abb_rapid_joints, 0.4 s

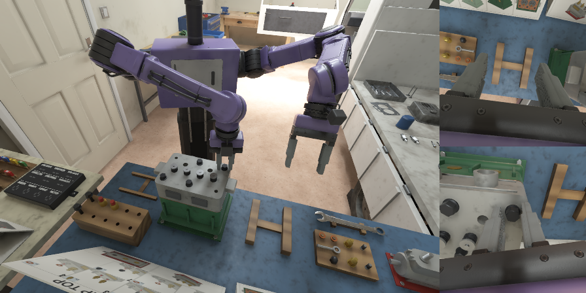R joints 118 2 62 83 99 83 -128, 479 57 231, 1 0 -100, 14 99 0, 26. L joints 131 49 54 95 89 70 -5, 608 234 339, 42 -19 -89, -41 -91 0, 68. Torso joints 776. Base. Camera 928 -45 701, -75 14 -65, 15 99 3
T_ROB_R: MoveAbsJ [118.1,2.1,62.1,82.6,99.1,83.4,-128.2], vmax, fine, tool0;
T_ROB_R: g_MoveTo 26.1;
T_ROB_L: MoveAbsJ [131.4,49.4,54.3,95.1,89.3,70.2,-5.2], vmax, fine, tool0;
T_ROB_L: g_MoveTo 67.9;
Set_torso [776.0];
Set_base [0.0,0.0,0.0];

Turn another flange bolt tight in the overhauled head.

T_ROB_R: MoveAbsJ [118.0,2.1,62.2,82.5,98.9,83.5,-130.6], vmax, fine, tool0;
